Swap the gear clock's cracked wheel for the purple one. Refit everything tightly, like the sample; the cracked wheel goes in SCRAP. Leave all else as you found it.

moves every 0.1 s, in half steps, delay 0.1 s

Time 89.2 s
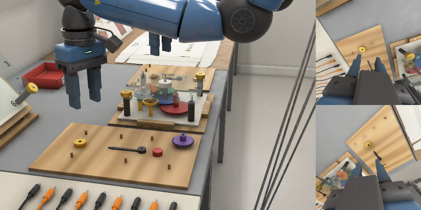C523 R500583537500600501578500562042e578539528 L458583451500600500581501558042e535534430

R548500441498600501500 L524500537502600499500
R547502442498600501500 L524500537499600498500
R547502442499600498500 L524500537500600500500
R547500442499600498500 L524500537500600500500
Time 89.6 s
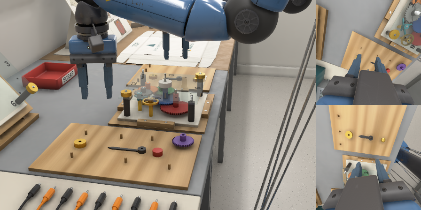C523 R509583525500600501600500501042e587540527 L463583458500600500600500495042e538535432

R546500444498598501500 L524500537500598500500
R544502445498594501500 L523500535500596500500
R542502446500588500500 L524500537500598500500
R535500458500576500500 L524500537500600500500
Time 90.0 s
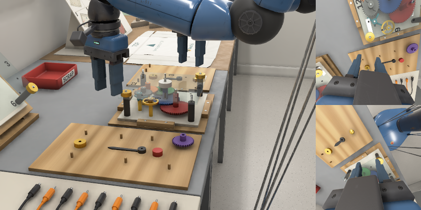C523 R520583512500600501570501429042e597540528 L469583467500600500563500422042e541536434

R525500471498554501500 L524500537500600500500
R515500482498532501500 L523500535502596499500
R507500491499514498500 L522500533502590499500
L519500528500576500500
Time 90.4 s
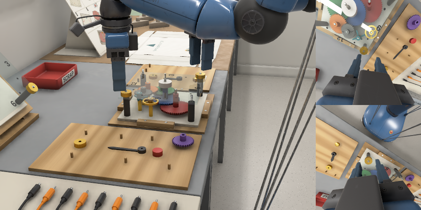C523 R524584507499600501548501412042e600540529 L474583474500600500503500400042e543536435

L514500520500554500500
L508500509500530500500
L502500503500512500500
hold
